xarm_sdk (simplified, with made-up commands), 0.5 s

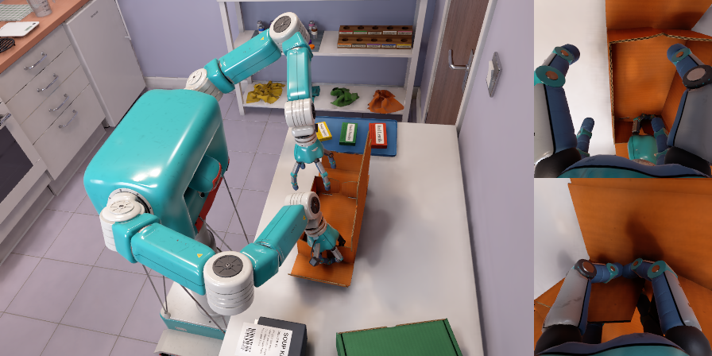R 517 -117 11, 39 -1 -92, -66 69 -29, 1, tips 0 -9 120, 7 0 118, 0 6 118, -7 0 119. L 429 76 121, 16 -6 -99, 72 69 7, 116, tips 0 65 123, 64 0 124, 0 -64 123, -64 0 123. Base. Camera 592 -751 973, -25 66 -71, 96 24 -11
right.set_servo_cartesian([516.7, -116.7, 11.4, -162.7, 15.3, -131.7])
right.set_gripper_position(8)
right.move_thumb(0.0, -8.5, 119.9)
right.move_index(6.9, 0.0, 118.0)
right.move_middle(0.0, 6.0, 118.1)
right.move_ring(-6.7, 0.0, 118.6)
left.set_servo_cartesian([429.1, 75.7, 120.8, 175.7, 8.9, 133.3])
left.set_gripper_position(780)
left.move_thumb(0.0, 64.9, 123.3)
left.move_index(64.1, 0.0, 123.5)
left.move_middle(0.0, -64.1, 123.4)
left.move_ring(-63.8, 0.0, 123.3)
base.move(0.0, 0.0, 0.0)

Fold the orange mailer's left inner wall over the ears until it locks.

right.set_servo_cartesian([516.3, -119.4, -2.2, -161.5, 15.8, -131.7])
right.set_gripper_position(0)
right.move_thumb(0.0, 14.9, 101.3)
right.move_index(-22.3, 0.0, 91.4)
right.move_middle(0.0, -24.6, 89.2)
right.move_ring(22.5, 0.0, 91.0)
left.set_servo_cartesian([443.9, 109.7, 131.8, 180.2, 8.3, 133.5])
left.set_gripper_position(679)
left.move_thumb(0.0, 56.0, 123.9)
left.move_index(52.1, 0.0, 124.1)
left.move_middle(0.0, -51.9, 123.8)
left.move_ring(-51.4, 0.0, 123.9)
base.move(-0.2, 0.0, 0.0)
